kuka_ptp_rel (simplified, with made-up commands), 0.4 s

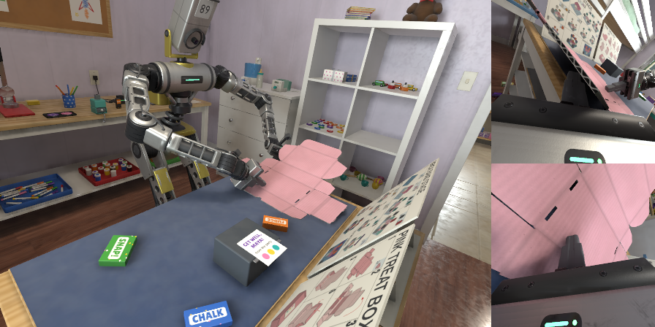R joints 67 29 -92 71 -49 32 -141, 546 -7 26, 20 81 -55, 45 42 79, 0. L joints 45 59 -88 93 76 35 -171, 527 214 54, 83 -55 0, -52 -78 34, 0. Torso joints 341. Base. Camera 1021 -754 494, -55 73 -41, 76 64 11

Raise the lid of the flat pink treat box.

R: PTP_REL {A1 -0.07, A2 -0.06, A3 0.06, A4 -0.14, A5 0.04, A6 0.07, A7 -0.11}
R: GRIP(0.2)
L: PTP_REL {A1 -22.36, A2 -5.21, A3 34.33, A4 6.12, A5 -10.39, A6 -20.62, A7 -1.50}
